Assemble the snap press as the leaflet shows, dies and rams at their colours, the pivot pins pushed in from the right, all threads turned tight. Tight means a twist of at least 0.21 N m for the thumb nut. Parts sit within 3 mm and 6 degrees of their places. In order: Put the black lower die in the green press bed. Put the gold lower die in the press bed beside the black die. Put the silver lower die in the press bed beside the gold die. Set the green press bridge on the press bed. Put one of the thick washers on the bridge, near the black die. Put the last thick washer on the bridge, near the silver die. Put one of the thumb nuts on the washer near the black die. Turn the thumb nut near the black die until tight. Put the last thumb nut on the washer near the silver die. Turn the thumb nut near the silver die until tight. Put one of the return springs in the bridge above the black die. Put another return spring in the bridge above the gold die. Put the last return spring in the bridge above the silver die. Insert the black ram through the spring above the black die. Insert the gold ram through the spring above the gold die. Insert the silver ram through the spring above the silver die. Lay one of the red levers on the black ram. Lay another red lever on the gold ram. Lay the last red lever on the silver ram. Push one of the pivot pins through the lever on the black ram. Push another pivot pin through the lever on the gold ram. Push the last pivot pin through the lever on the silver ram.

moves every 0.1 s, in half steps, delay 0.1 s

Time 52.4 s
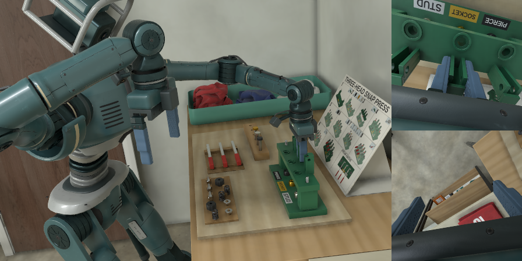C522 R474579433500600500537500593110e411546399 L565648536501600501495499600021e517586593

hold
hold
L498500501500500500514
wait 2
L500502500
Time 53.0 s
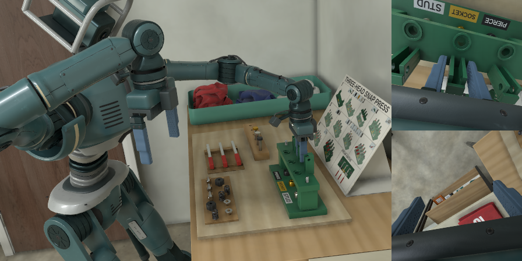C522 R473578433500600500537500593110e410546399 L565648537501600501495499600035e517586594

hold
hold
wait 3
L500502500
hold
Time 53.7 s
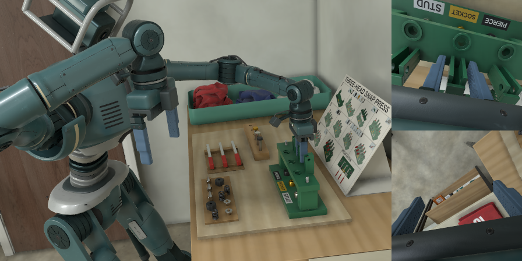C522 R474579433500600500537500593110e411546399 L565648536501600501495499600035e517586593

L501502502
hold
hold
L500488500
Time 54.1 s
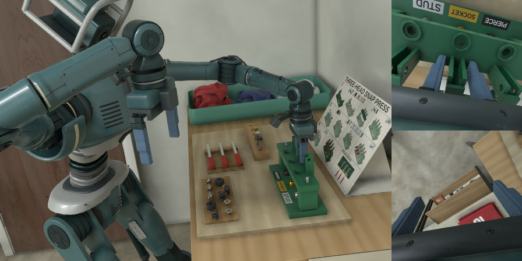C522 R474578433500600500537500593110e411546399 L565648537501600501495499600035e517586593

L500472500
L499448498
L492432497500502500500e501468508
L465440492500512500500e499468518
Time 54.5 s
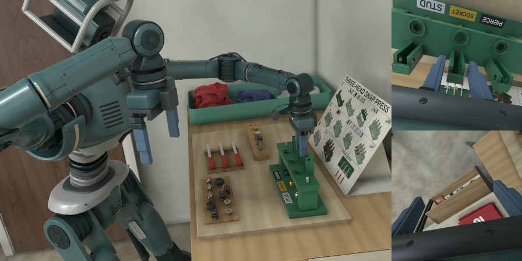C522 R474578433500600500537500593110e411546399 L565641537501600501496499600035e517584594

L436466485500526500500
L417500481501534502500
L409526478501538502500
L403540476501538502500
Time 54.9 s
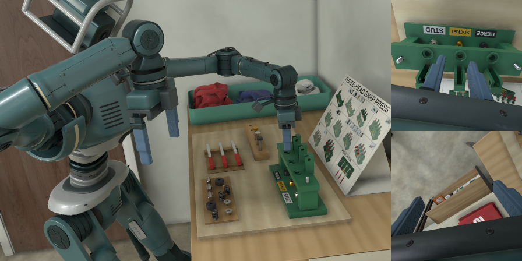C522 R473578433500600500537500593110e411546399 L551636533501600501515499599035e516580599

L403542476501538502500
L403542476500540500500
L403540476498540501500
L406540477499538503500e500514491
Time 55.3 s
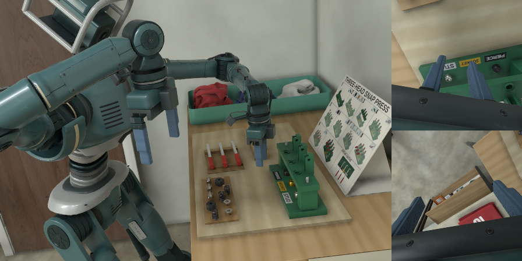C522 R474578433500600500537500593110e411546399 L531645528501600501543498590035e515585601

L406540477501538502500
L409542478501538502500
L414544480501536502500
L436548485500526500500
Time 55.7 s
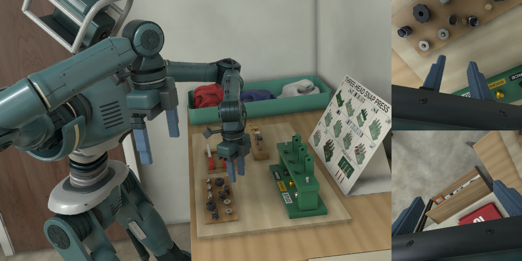C522 R474578433500600500537500593110e411546399 L511654523501600501566499575035e515589598

L460550490500516500500
L480542496
L493532499
L499516498
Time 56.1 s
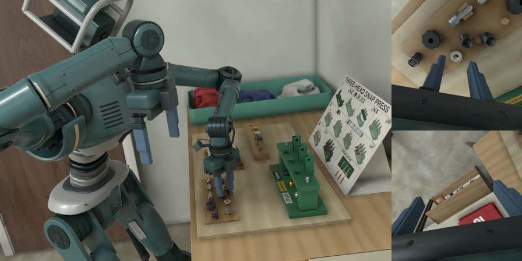C522 R474578433500600500537500593110e411546399 L503663521501600501574499568035e515595594

hold
L500500500
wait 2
L502508499
L502516499498500501500
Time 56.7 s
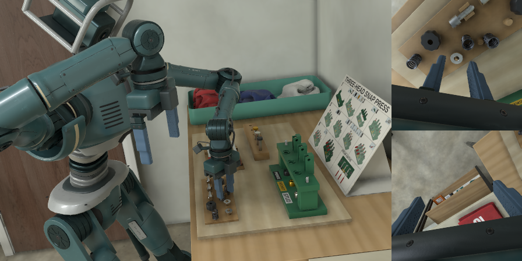C522 R474578433500600500537500593110e411546399 L503665521501600501573499568035e514597593

L501524497
L501528497
L502524499
L500518500
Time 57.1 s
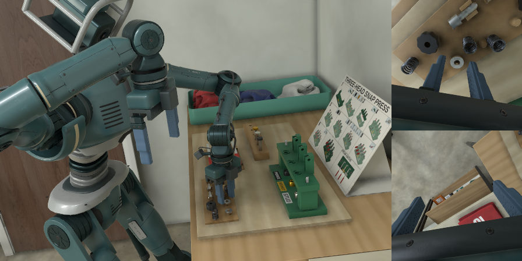C522 R474578433500600500537500593110e411546399 L503670521500600501574500568035e514599593

hold
hold
hold
L500500500500500500497
hold
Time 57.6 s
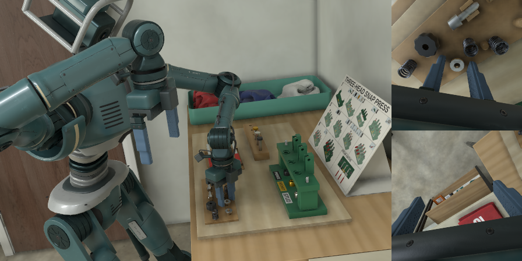C522 R474578433500600500537500593110e411546399 L503671521500600500574500568035e513600593

L500500500500500500497
hold
L500500500500500500497
hold
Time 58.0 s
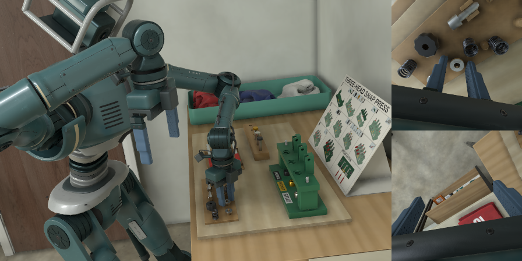C522 R474578433500600500537500593110e411546399 L503671521500600500574500568027e513600593

L500500500500500500497
hold
L500500500500500500497
hold
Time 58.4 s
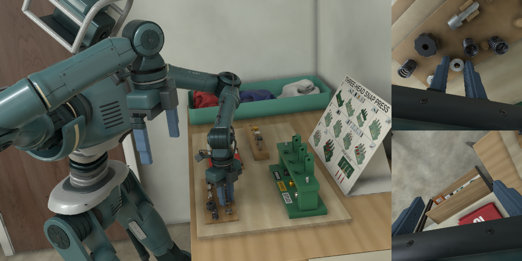C522 R474578433500600500537500593110e411546399 L503671521500600500574500568024e513600593

L500500500500500500497
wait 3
L500488500
L503474501
L513452509500496500500e506470513
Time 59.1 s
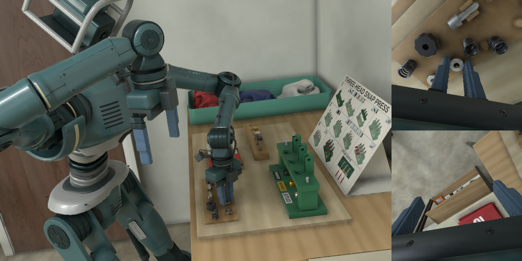C522 R474578433500600500537500593110e411546399 L503670521500600500574500568021e514599593

L525436522500490500500e505460526
L544438539500480500500e497462547
L562452555500470500500e490464560
L573462564500466500500
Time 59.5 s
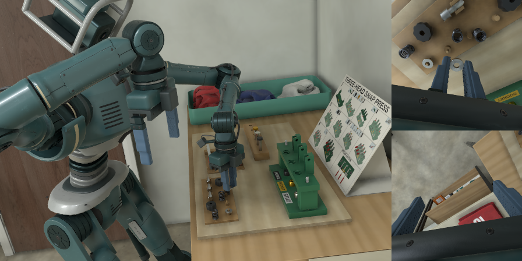C522 R473579433500600500537500593110e411546399 L509659525500600500568500573021e514593599

L577462564500464500500
L579462567502464499500
L575464565500466500500
L576464566500466500500
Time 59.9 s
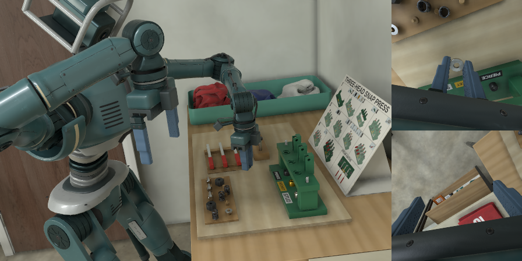C522 R474578433500600500537500593110e411546399 L525651539500600500547500588021e510586612

L576464566500466500500
L575464565502466499500
L576466566502464499500
L577466564500466500500
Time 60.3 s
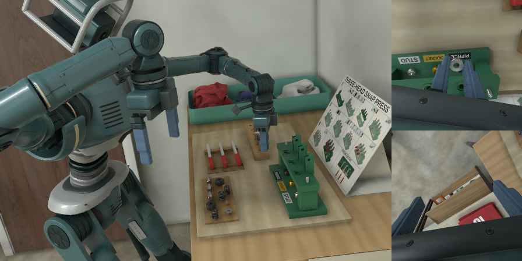C522 R474578433500600500537500593110e411546399 L541643553500600500523500597021e506583619

L572472562500468500500e495484509
L555494548500474500500e499492503
L539516533502480499500e503500497
L521528517
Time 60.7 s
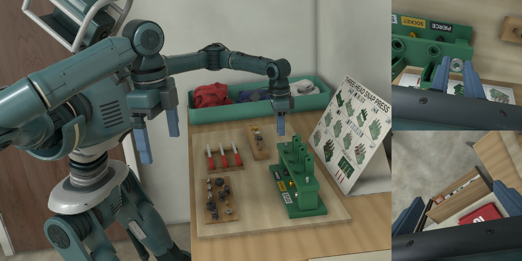C522 R473579433500600500537500593110e410546399 L556639567500600500498500600021e505580621

L510526507
L503518501
L500506500
hold
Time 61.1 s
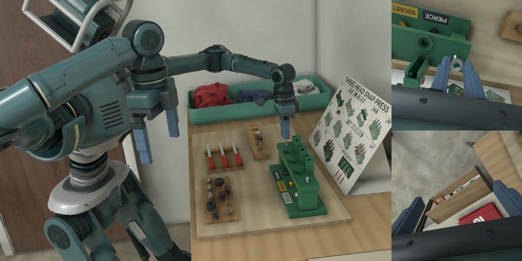C522 R474578433500600500537500593110e411546399 L558643568500600501496499600021e506581621

hold
L500506500
L502512499
L501514497
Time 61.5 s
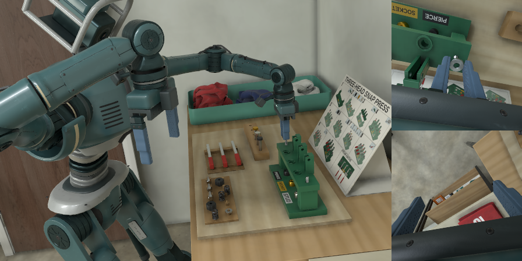C522 R474578433500600500537500593110e411546399 L558643568500600501496499600021e505582621

L499516498
L500518500
L500518500
L500520500500500500500
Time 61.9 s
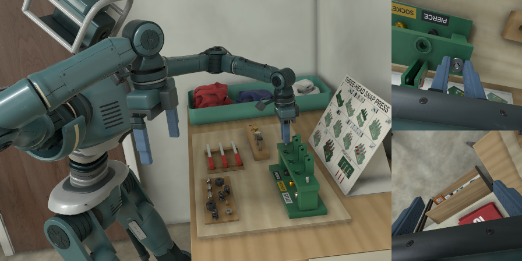C522 R474578433500600500537500593110e411546399 L558647568500600501496499600021e506583620

L500516500
L500510500
hold
hold
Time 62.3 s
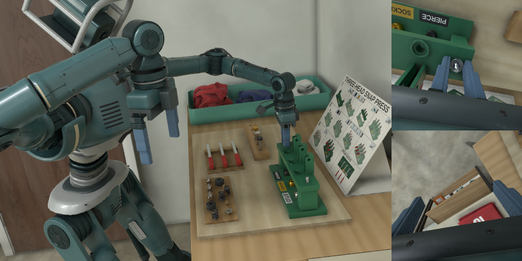C522 R474578433500600500537500593110e411546399 L558650568500600501496499600021e506584620

L500500500500500500511
hold
hold
hold
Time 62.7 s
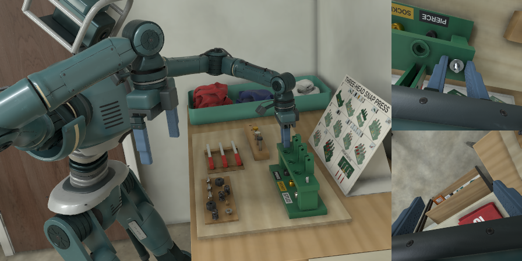C522 R474578433500600500537500593110e411546399 L558650568500600501496499600032e506584620

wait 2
L501488502
L497472499
L485456482500506500500
L468450464500514500503
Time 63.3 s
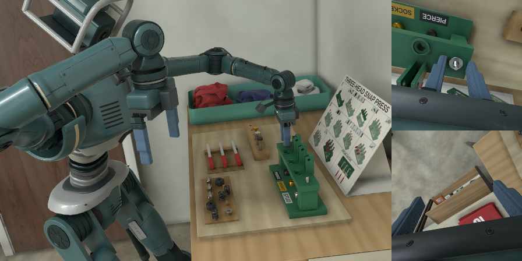C522 R474578433500600500537500593110e411546399 L558647568500600501496499600032e506583620

L448474444500524500500
L432504428500532500500e510500484
L426524419501534502500e515506476
L428524419500534500500
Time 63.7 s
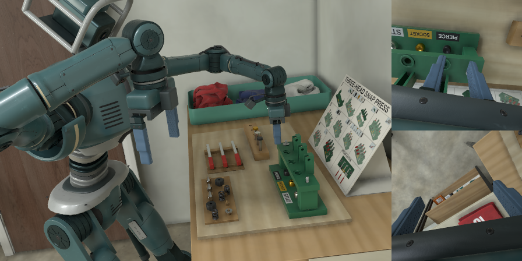C522 R474578433500600500537500593110e411546399 L546643555501600501515499599035e508582617

L427524421500534500500
L423524418499534503500
L425524418499534503500
L426524419500534500500
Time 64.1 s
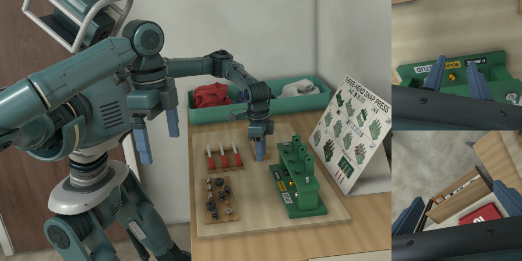C522 R474578433500600500537500593110e411546399 L530648537500600501539499592035e512586607

L426524419500534500500e522516433
L426524419500534500500e521514429
L429524420498532501500e515518423
L430528424498532501500
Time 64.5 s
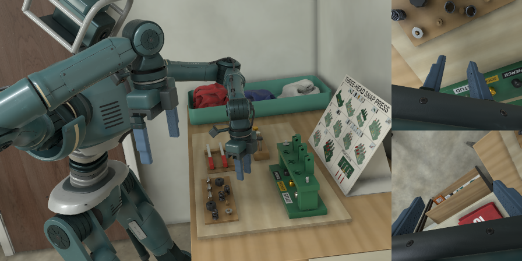C522 R474578433500600500537500593110e411546399 L517652522501600501558499581035e516589596

L447536441500524500500
L462544460500518500500
L481542478
L492534493
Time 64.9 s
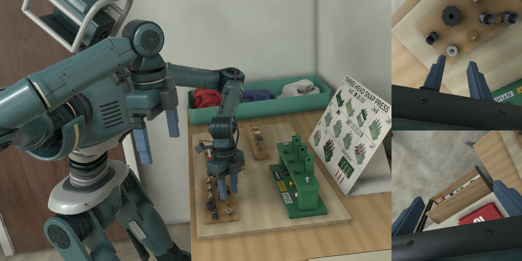C522 R474579433500600500537500593110e411546399 L505660509501600501573499569035e517594582

L499518498
L500506500
hold
hold
L500506500
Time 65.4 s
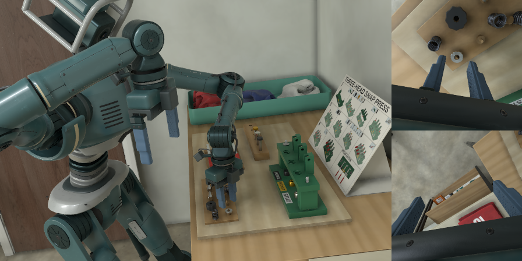C522 R474578433500600500537500593110e410546399 L504664508501600501573499568035e516597581

L500516500
L500524500
L500528500
L500526500
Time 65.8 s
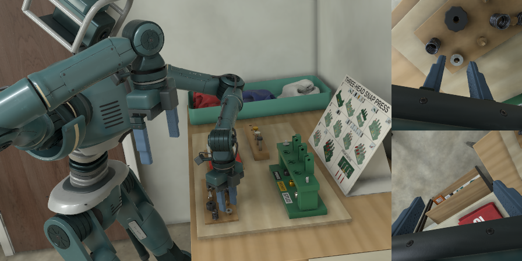C522 R474578433500600500537500593110e410546399 L504668508501600501573499568035e516598581

L500518500
hold
hold
L500500500500500500497
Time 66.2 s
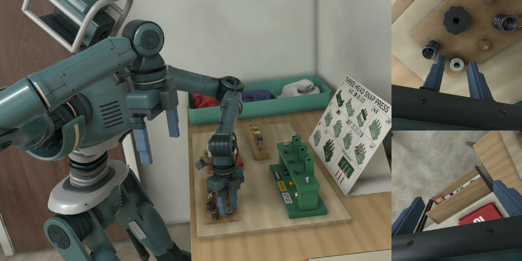C522 R474578433500600500537500593110e410546399 L504671508501600501573499568035e515600580

hold
L500500500500500500497
hold
L500500500500500500497
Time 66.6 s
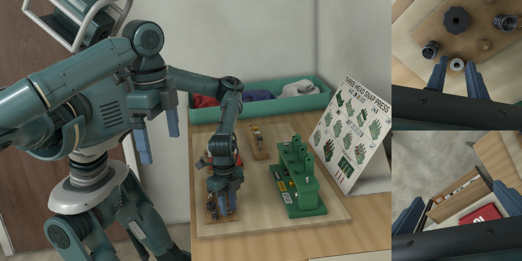C522 R474578433500600500537500593110e410546399 L504671508501600501573499568029e515600580

hold
L500500500500500500497
hold
L500500500500500500497
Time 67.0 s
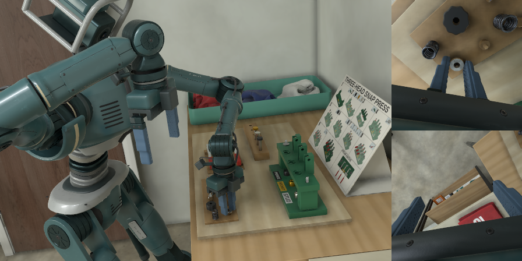C522 R474578433500600500537500593110e410546399 L504671508501600501573499568023e515600580

hold
L500500500500500500497
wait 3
L500490500
L502474499
L513452499500496500500e511470504
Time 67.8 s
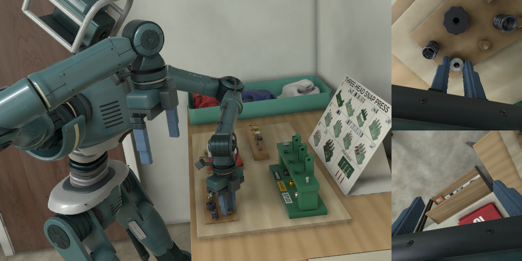C522 R474578433500600500537500593110e410546399 L504671508501600501573499568021e515600580

L528436498500490500500
L556436497500478500500
L577446496500466500500
L592452494500458500500
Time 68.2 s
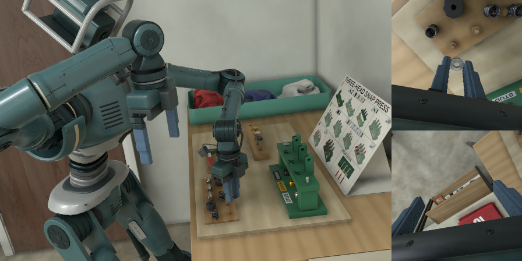C522 R473578433500600500537500593110e411546399 L513658508501600500565499576021e517592582

L596454494500458500500
L593456493500458500500
L593456493500458500500e506472480
L595456492500460500500
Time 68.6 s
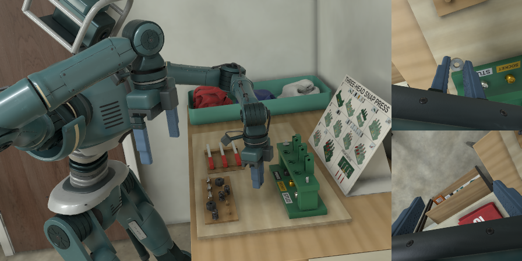C522 R474578433500600500537500593110e411546399 L530649506500600501542499591021e518589580

L596456494500460500500
L594458495499458498500
L587466493501460497500
L567490494502470499500
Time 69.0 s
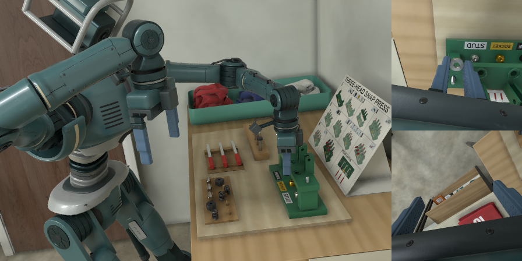C522 R474578433500600500537500593110e411546399 L550640505500600500512500599021e519584573

L547514496500480500500
L524528500499490498500
L509528500
L502516499
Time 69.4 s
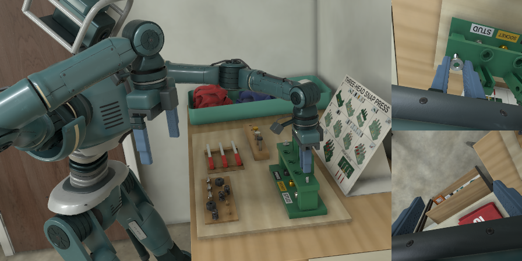C522 R474578433500600500537500593110e411546399 L561641505499600501495499600021e518584566

hold
hold
hold
L502506499
